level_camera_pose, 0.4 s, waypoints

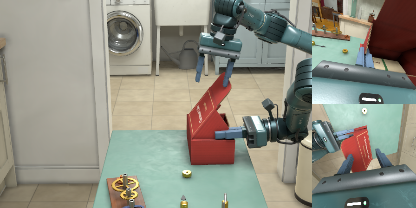R 148 414 1300, -19 98 -1, -98 -19 0, 67. L 165 553 1244, -100 8 1, 1 0 100, 3. Base. Camera 642, -1 35 94, 100 1 0
R537603575481598499402481500067 L541638561400508501501500600003 B500500500

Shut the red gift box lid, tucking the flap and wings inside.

R543614575481598499402481500067 L541638561400508501501500600005
